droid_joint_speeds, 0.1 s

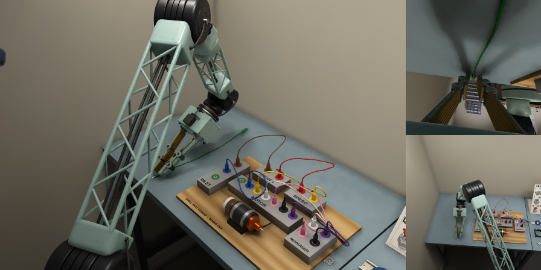R joints 60 51 96 25 87 16, 444 -437 27, 1 84 -55, -100 1 0, 24. Torso joints 28. Camera -551 133 897, 67 -51 -55, -62 -78 -4

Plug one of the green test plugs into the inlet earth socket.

[0.00, 0.00, 0.00, 0.00, 0.00, 0.00, 1.00, 0.000]
